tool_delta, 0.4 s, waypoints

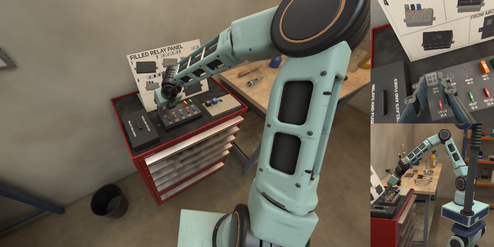R -106 514 549, -25 85 46, 88 0 48, 25. Camera 609, 0 76 65, 100 0 0

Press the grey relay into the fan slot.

R493499511500500500475
